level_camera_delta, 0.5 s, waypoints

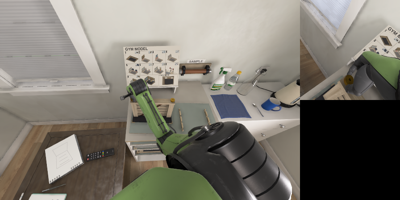R -114 559 448, -1 100 1, -43 -1 90, 12, tips 9 28 124, 19 65 125, 6 45 69, -10 42 62. Base. Head -33 52. Camera 791, 0 79 62, 100 0 0

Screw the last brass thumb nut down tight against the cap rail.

R500499500500500500507t503496499i498505499m500500499r500500499
